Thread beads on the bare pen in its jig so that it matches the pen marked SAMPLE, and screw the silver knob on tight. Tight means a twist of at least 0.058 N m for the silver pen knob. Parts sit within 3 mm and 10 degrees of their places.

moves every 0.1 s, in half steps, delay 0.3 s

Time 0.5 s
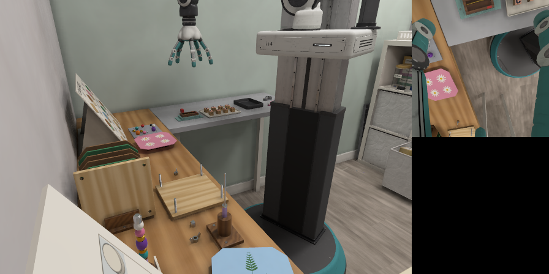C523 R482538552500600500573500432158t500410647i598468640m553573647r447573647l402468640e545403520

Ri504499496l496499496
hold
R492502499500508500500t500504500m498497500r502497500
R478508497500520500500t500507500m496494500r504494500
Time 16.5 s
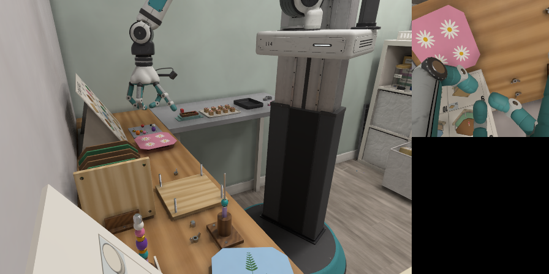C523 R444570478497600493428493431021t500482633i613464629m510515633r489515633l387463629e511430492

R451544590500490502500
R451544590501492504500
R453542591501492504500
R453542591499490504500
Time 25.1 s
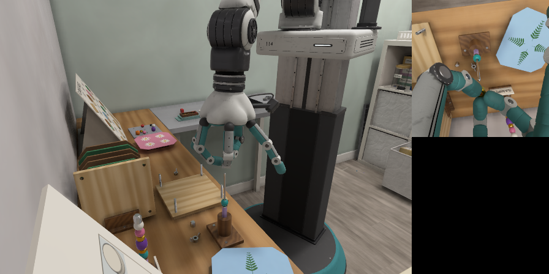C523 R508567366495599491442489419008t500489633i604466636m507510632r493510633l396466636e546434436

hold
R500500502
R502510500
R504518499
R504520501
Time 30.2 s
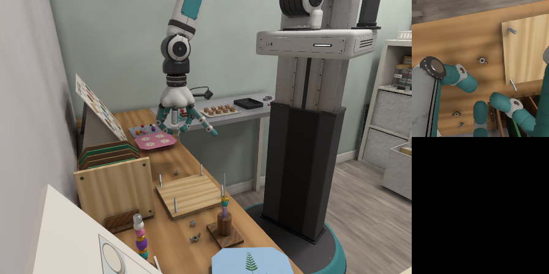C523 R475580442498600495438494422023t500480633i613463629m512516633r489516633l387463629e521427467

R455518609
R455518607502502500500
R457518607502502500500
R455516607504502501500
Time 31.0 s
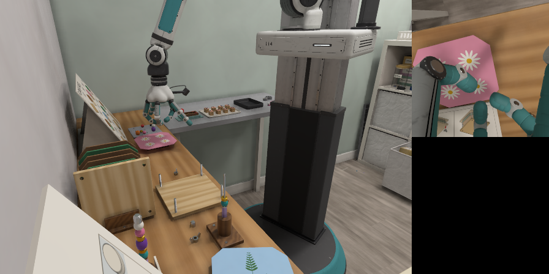C523 R454588490499600497435497424023t500480633i613463629m512516633r489516633l387463629e506436494

R459518607504502501500
R460524598502502500500
R466532584502502500500
R481534554
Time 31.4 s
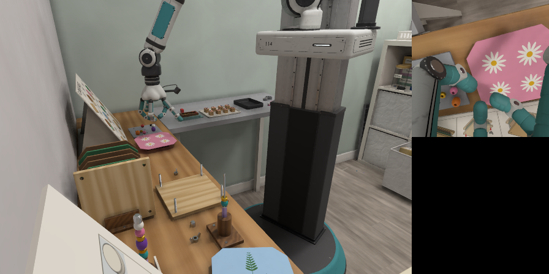C523 R444592514500600499434499425023t500480633i613463629m512516633r489516633l387463629e502444508

R493532525
R499518506
R502504500
hold
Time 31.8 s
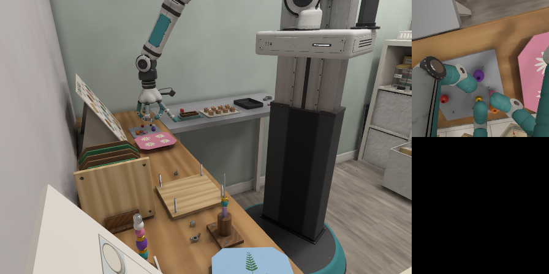C523 R437600530501600499433500426023t500480633i613463629m512516633r489516633l387463629e499456518

hold
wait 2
R504496499
hold
R502498498
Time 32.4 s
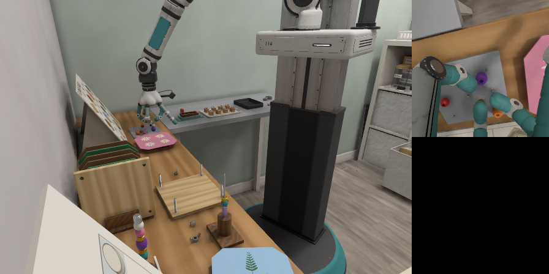C523 R437602530500600500433500426023t500480633i613463629m512516633r489516633l387463629e498458519

hold
hold
R504510501
R504524501
R502530500
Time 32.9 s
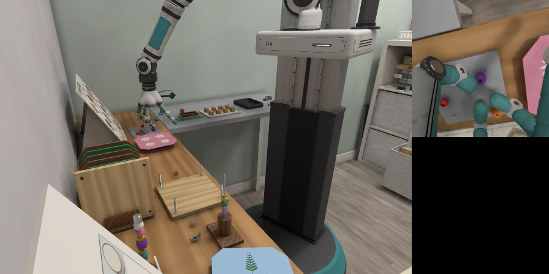C523 R437602530500600500433500426023t500480633i613463629m512516633r489516633l387463629e498458518

R502532500
R502526500
R502518500
R502508500
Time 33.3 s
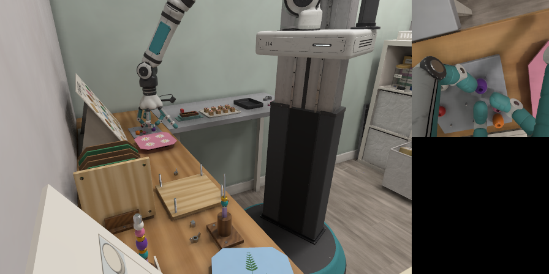C523 R437607530500600500433500426023t500480633i613463629m512516633r489516633l387463629e497462519

hold
hold
Rt500502500m499498500r501498500
Rt500505500m497496500r503496500
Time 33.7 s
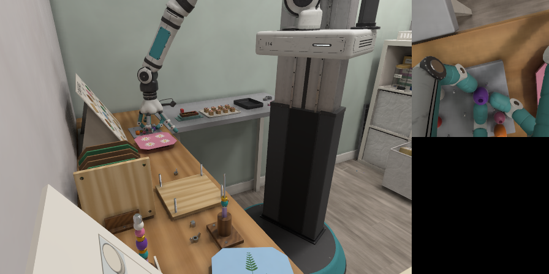C523 R437611530500600500433500426023t500480633i613463629m512516633r489516633l387463629e496466519

Rm497496500r503496500
Rt500501500m499499499r501499499
Rt500501499i498501501m499499498r501499498l502500501
Ri497501503l503501503
R502496498t500502498i496501503m499498499r501498499l504501503
R502480498t500502499l506502505
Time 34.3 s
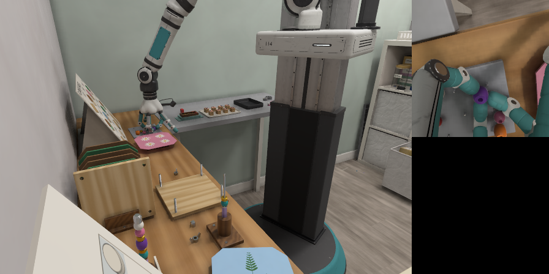C523 R437611530500600500433500426016t500484633i613463629m510513633r491513633l387463629e496466519

R505460495502502500500i499500501l504501503
R516448470500504500500i496501503m499499500l504501503
R528444439500508500500
R538450416500510500500i498501502l503501502
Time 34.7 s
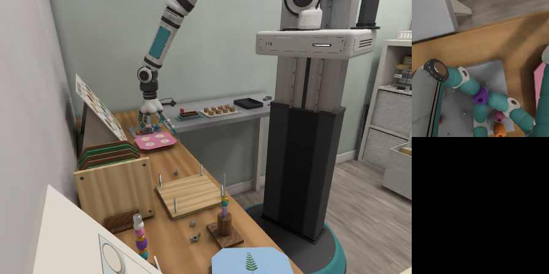C523 R437609530500600500433500426015t500484632i608465633m510513632r491513632l392465633e497464519

R544460403500512500500i498501501
R546464397500512500500
R547464395500512498500i500500499
R546462397498512498500i500501500
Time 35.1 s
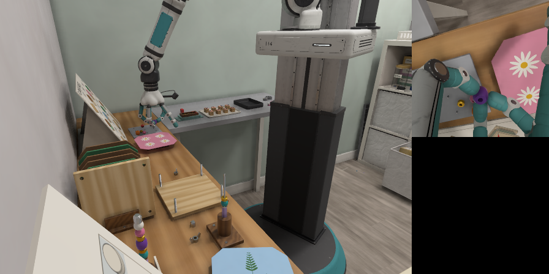C523 R443598518500600500429500430015t500484632i605466636m510513633r491512632l395466636e499451511

R546462397498512500500
R546462397498512500500
R546464397498512500500
R546464397500512500500
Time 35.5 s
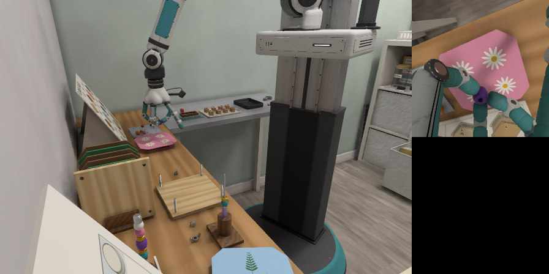C523 R452591495500600501422500437015t500484632i604466636m510513633r491512632l397466637e504440497

R546464397500512498500
R546464397498512498500
R544462397498512500500
R546462399498512500500
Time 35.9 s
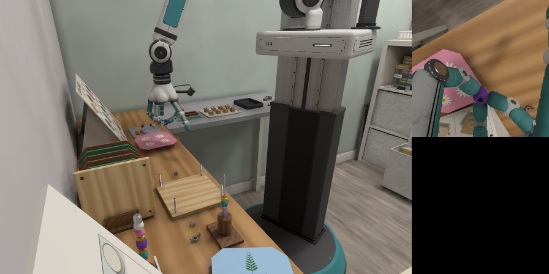C523 R462583471499600501417500445015t500484632i604467637m510513633r491512632l397466637e511431484

R546464399498512500500
R544466397498512500500
R544468397500512500500
R545474395500512500500
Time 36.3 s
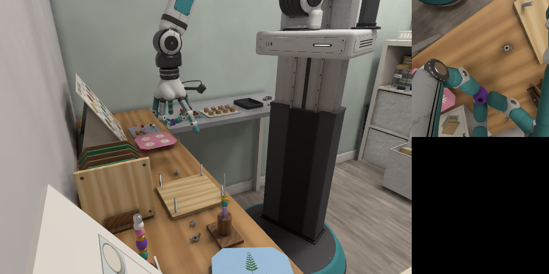C523 R473575448500600501412500453015t500484632i604467637m510513633r491512632l397466637e521425472

R547480395498512498500
R547488395498514498500
R545492395498514500500
R547496393498512500500
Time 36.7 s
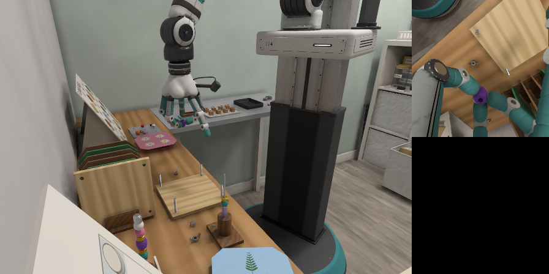C523 R481568428499600501408500461015t500484632i604467637m510513633r491512632l397466637e530422461

R547498393498512500500
R547500395498512500500
R544498397498512500500
R542498401498512500500
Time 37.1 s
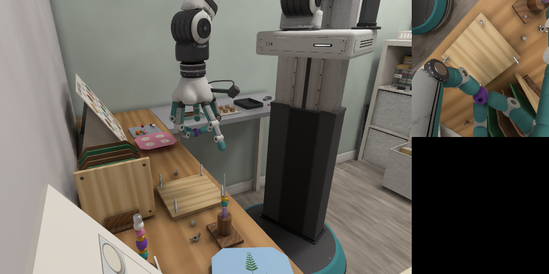C523 R493566400500600501404500472015t500484632i604467637m510513633r491512632l397466637e537426450

R538500410498510500500
R529504435498508500500
R517508462498506500500
R508504485
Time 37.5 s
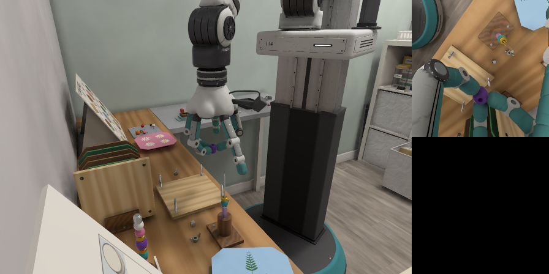C523 R503566376500600501402500481015t500484632i604467637m510513633r491512632l397466637e543433439

Ri500499500m498498498r500499500
hold
hold
hold
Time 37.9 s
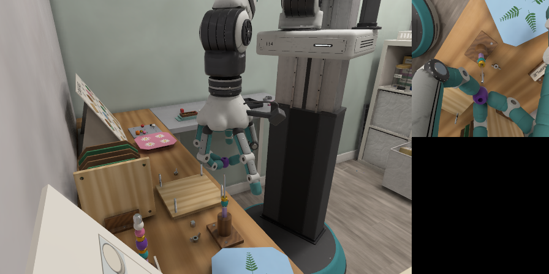C523 R508568366500600501401500486015t500484632i604467637m510513633r491512632l397466637e545438434

hold
R497498504
R497498506
hold
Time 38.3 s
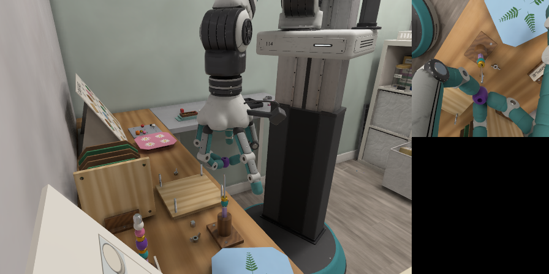C523 R508568366500600500401500485015t500484632i604466637m509512632r490513633l397466637e545438434

Rt500502499m499499500r501499500
hold
hold
R500510500
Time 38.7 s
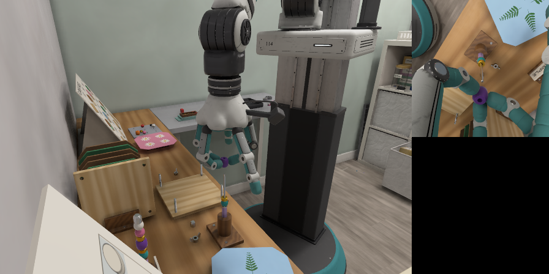C523 R508568366500600500401500485015t500484632i604466637m509512632r490513633l397466637e545438434

R501520496
R500520498
R500514502
R499516504
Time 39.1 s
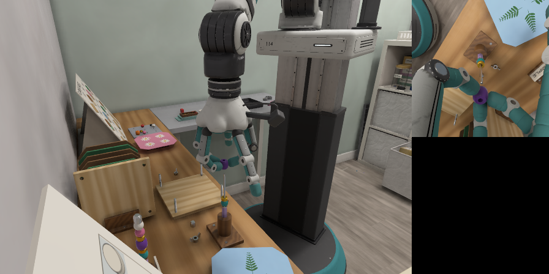C523 R508570366500600500401500485015t500485632i604466637m509513633r491513634l397466637e545439433

R499522504
R501538504
R501552504
R501550504m499498498r501498498
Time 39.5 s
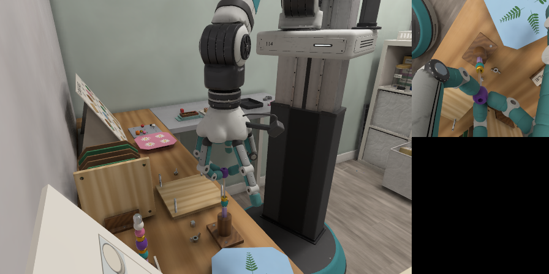C523 R508574365500600500401500485015t500485632i604466637m509513633r491513634l397466637e544442432

R501536504
R501518504
hold
hold
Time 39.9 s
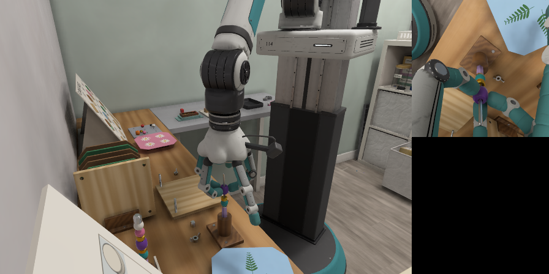C523 R508585366500600500401500485015t500485632i604466637m509513633r491513633l397466637e542449429

hold
Rt500501499m499499499
R500498502m500499500r500499500
R500498502500502500500t500499500m500501500r500501500
hold
Rt500499500m501501500r499501500
